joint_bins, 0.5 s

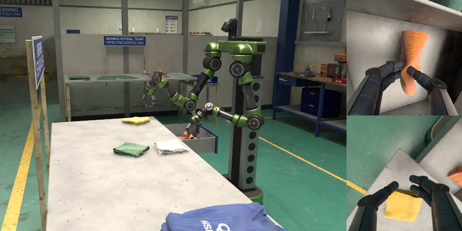R joints 0 25 112 -28 -104 -150, 589 -267 907, 0 1 -100, -71 71 0, 22, tips 0 -20 146, 12 19 147, -12 19 146. L joints -46 -26 131 -43 -64 -130, 365 71 740, 32 0 -95, 95 0 32, 2, tips 0 12 144, 12 -8 145, -12 -7 145. Torso joints 488. Base. Camera 1231 2202 1441, -31 -92 -23, -95 32 1

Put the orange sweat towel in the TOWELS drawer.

128 128 128 128 128 128 46 128 128 128 128 128 128 128 128 128 122 124 124 126 127 136 0 128 128 128 128 128 128 128 128 128 128 128 128 128
